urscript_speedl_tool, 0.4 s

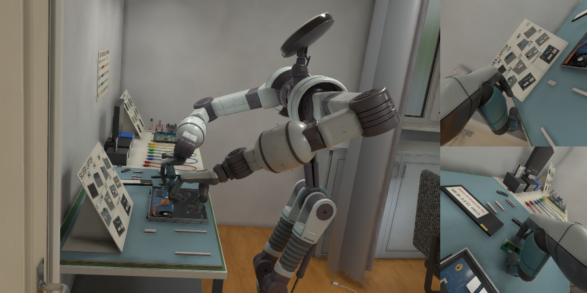R -178 742 2017, 0 100 1, -47 -1 88, 11, tips 24 35 134, 27 79 135, 9 54 84. L -71 584 1376, -34 91 -23, 94 30 -19, 16, tips 24 -32 133, 26 -84 135, 9 -54 93. Base. Camera 751, 3 25 97, 99 -11 0

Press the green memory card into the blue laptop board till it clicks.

speedl(in_tool([0.000, 0.001, -0.015, 0.00, 0.00, 0.00]), a=5) # right
rq_move(255) # right
set_thumb([0.000, 0.000, 0.000]) # right
set_index([0.000, 0.000, 0.000]) # right
set_middle([0.000, 0.000, -0.008]) # right
speedl(in_tool([0.000, 0.000, 0.000, 0.00, 0.00, 0.00]), a=5) # left
rq_move(218) # left
set_thumb([0.000, 0.000, 0.000]) # left
set_index([0.000, 0.000, 0.000]) # left
set_middle([0.000, 0.000, 0.000]) # left
set_base([0.000, 0.000, 0.000])
